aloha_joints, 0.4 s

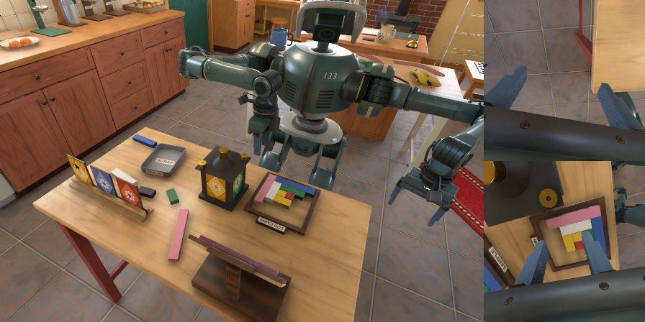R joints 105 27 -89 106 -75 94 -7, 398 -58 1010, 0 0 -100, -100 5 0, 46. L joints 116 82 -113 113 -86 91 12, 378 400 940, 0 0 -100, -30 -95 0, 96. Torso joints 345. Base. Camera 1029 168 1510, -69 -32 -64, -44 90 3
[2.031, 1.434, -1.977, 1.969, -1.494, 1.588, 0.215, 0.87, 1.833, 0.463, -1.555, 1.846, -1.306, 1.633, -0.124, 0.42, 0.345, 0.000, 0.000, 0.000]

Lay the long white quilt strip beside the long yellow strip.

[2.031, 1.432, -1.977, 1.969, -1.494, 1.589, 0.216, 0.87, 1.889, 0.654, -1.541, 1.772, -1.280, 1.738, -0.352, 0.42, 0.344, 0.000, 0.000, 0.000]
